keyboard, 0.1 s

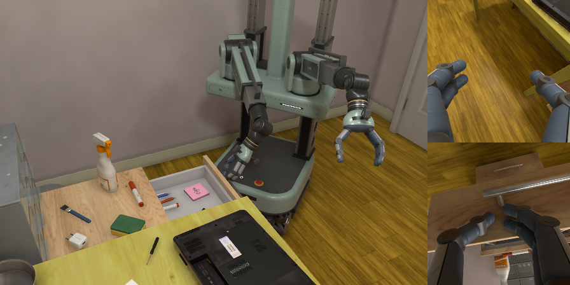R 57 939 1195, -58 76 -29, 32 -11 -94, 11, tips 0 -15 145, 12 14 147, -12 14 146. L 433 638 895, -8 64 -76, -100 -1 10, 89, tips 0 54 146, 12 -53 147, -12 -53 147. Camera 1000, 0 55 84, 100 -1 0

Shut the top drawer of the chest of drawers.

R> a20 f1 s9 k1 e1
